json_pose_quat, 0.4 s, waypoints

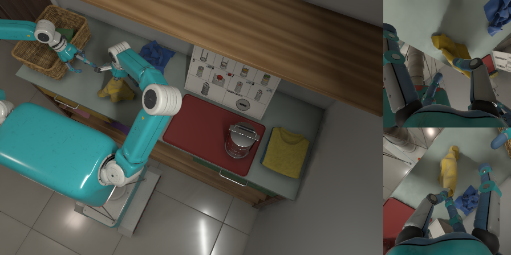R 405 -44 258, 1 29 -96, 100 -2 1, 0, tips 0 -6 125, 76 0 122, 0 1 126, -83 0 119. L 402 161 209, 0 -41 -91, 100 1 0, 32, tips 0 23 123, 96 0 108, 0 -23 123, -96 0 109. Base. Camera -44 -583 1330, 31 14 -94, 40 -92 0
{"right": {"position": [0.405, -0.044, 0.258], "rotation": [0.099, -0.708, -0.691, -0.106], "gripper": 0.000, "thumb": [0.000, -0.006, 0.125], "index": [0.076, 0.000, 0.122], "middle": [0.000, 0.001, 0.126], "ring": [-0.083, 0.000, 0.119]}, "left": {"position": [0.402, 0.161, 0.209], "rotation": [0.150, 0.686, 0.696, -0.150], "gripper": 0.032, "thumb": [0.000, 0.023, 0.123], "index": [0.096, 0.000, 0.108], "middle": [0.000, -0.023, 0.123], "ring": [-0.096, 0.000, 0.109]}, "base": [0.000, 0.000, 0.000]}

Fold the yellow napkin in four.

{"right": {"position": [0.405, -0.051, 0.282], "rotation": [0.063, -0.707, -0.702, -0.067], "thumb": [0.000, 0.026, 0.099], "middle": [0.000, -0.041, 0.086], "ring": [-0.085, 0.000, 0.117]}, "left": {"position": [0.396, 0.154, 0.195], "rotation": [0.207, 0.665, 0.689, -0.201]}}
